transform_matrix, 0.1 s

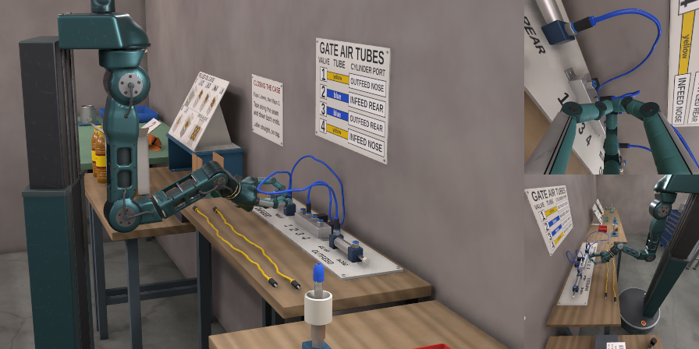R 490 181 100, 95 27 -18, 31 -63 71, 5, tips 0 -5 147, 6 4 148, -17 10 152. Base. Camera 398 -2044 697, 1 97 -23, 100 -1 -1
matrix: -0.073 0.313 0.947 0.490 0.725 -0.635 0.266 0.181 0.684 0.706 -0.180 0.100; gripper: 0.005; thumb: 0.000 -0.005 0.147; index: 0.006 0.004 0.148; middle: -0.017 0.010 0.152
base: 0.000 0.000 0.000

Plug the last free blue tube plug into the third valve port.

matrix: -0.186 0.240 0.953 0.509 0.779 -0.555 0.291 0.155 0.599 0.796 -0.084 0.105; gripper: 0.034; thumb: 0.000 0.017 0.129; index: -0.025 -0.015 0.116; middle: 0.026 -0.015 0.113
